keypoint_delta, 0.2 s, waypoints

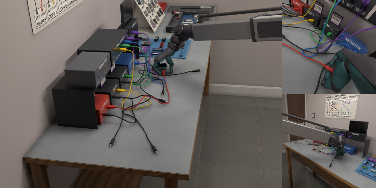R 78 779 1715, 5 98 -21, -100 4 -3, 8, tips 18 28 104, 18 67 105, 7 36 85, -9 32 79, -18 32 70. Base. Camera 777, -2 46 89, 100 4 0

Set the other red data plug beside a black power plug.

R500503499505500501496500501t500500500i500500500m500501501r500499499l500500501 B500500500
